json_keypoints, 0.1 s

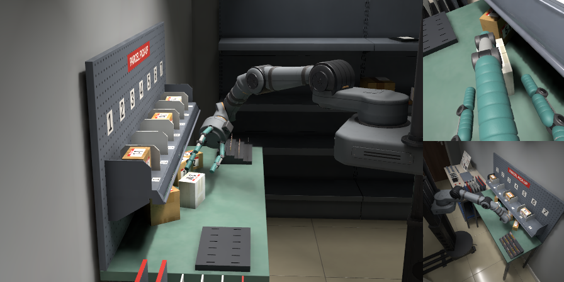R 615 59 116, -10 93 -35, 84 27 47, 85. Camera -175 1602 706, 42 -86 -29, -90 -43 -1
{"arm": {"points": [627.4, -53.2, 158.2, 570.9, 44.5, 91.5, 659.7, 72.7, 140.8]}}

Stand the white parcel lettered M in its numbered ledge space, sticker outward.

{"arm": {"points": [625.9, -44.2, 153.2, 570.3, 54.0, 86.5, 659.3, 81.4, 135.8]}}
